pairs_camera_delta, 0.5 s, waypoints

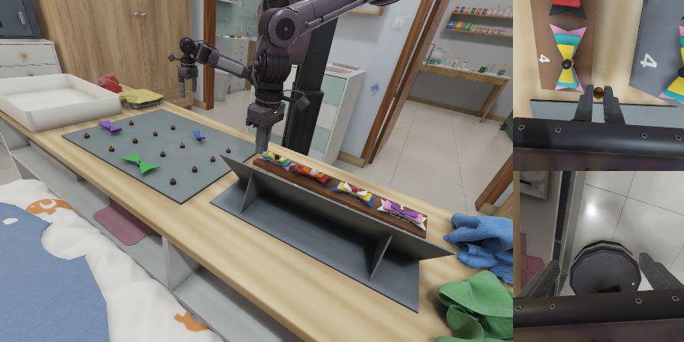R -336 -389 1209, -12 84 53, 23 -50 84, 110. L 14 -63 665, -11 84 53, -55 39 -74, 13. Base. Camera 1157, 12 -84 -53

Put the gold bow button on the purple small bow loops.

R: position x=+0 y=+0 z=+0 | L: position x=+177 y=+61 z=-60 rotation rx=-0.3 ry=+0.3 rz=+0.3 grip=-6 | base forward=+0 left=+0 turn_left=+0.0
